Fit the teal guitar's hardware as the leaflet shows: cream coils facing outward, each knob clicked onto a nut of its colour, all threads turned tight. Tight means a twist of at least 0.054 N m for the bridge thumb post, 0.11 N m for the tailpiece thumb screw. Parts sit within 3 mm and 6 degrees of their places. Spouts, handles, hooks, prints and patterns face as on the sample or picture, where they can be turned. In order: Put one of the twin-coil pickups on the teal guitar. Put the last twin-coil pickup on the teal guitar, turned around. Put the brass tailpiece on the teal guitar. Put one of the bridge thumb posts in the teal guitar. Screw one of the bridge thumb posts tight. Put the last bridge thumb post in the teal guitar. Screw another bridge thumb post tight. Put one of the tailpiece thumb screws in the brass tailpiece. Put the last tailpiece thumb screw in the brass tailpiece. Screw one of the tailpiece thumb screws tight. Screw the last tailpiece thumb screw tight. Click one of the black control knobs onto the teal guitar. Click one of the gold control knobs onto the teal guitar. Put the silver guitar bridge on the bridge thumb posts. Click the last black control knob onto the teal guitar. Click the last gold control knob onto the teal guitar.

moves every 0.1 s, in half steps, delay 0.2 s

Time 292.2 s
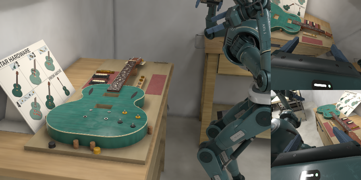C524 R597564684464537415407490535110e626612757 L577567576422546542534475590110e624604512

hold
R500494500 L500494500
R500480500e500480500 L500480500e498480499
R500464500e500464500 L500464500e502464501
R500456500e500456500 L500456500e502456501
R500460500e500460500 L500460500e502460501
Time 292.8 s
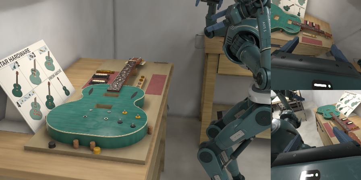C524 R597561684464537415407490535110e626610758 L577563576422546542534475590110e623602512

R500470500e503470499 L500470500e504470502
R500486500 L500484500e502484501
L500496500
hold
